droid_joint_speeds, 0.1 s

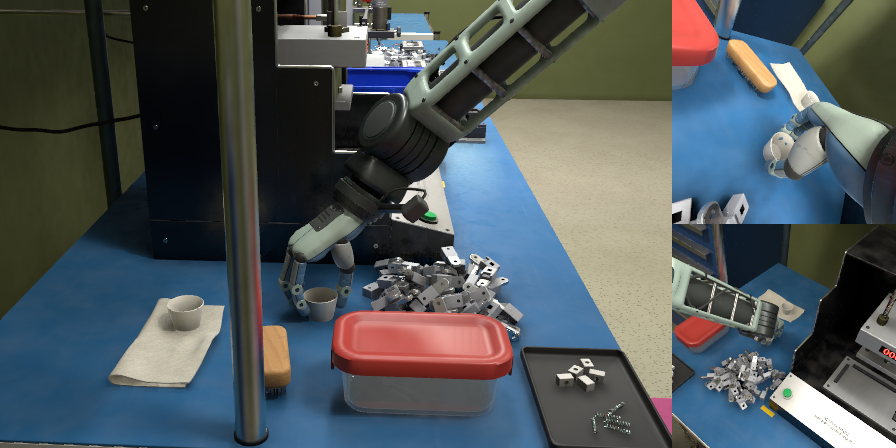R joints 14 10 -1 125 59 25 -87, 786 -130 20, 0 0 -100, 93 37 0, 30, tips 13 15 105, 17 58 106, 3 58 106, -10 50 102, -23 52 92. Camera 721 669 434, 5 -93 -37, -100 -6 0

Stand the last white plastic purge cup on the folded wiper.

[-0.11, -0.15, -0.11, -0.10, -0.42, 0.14, 0.48, 0.81, 0.000, 0.000, 0.000, 0.000, 0.000, 0.000, 0.000, 0.000, 0.000, 0.000, 0.000, 0.000, 0.000, 0.000, 0.000]
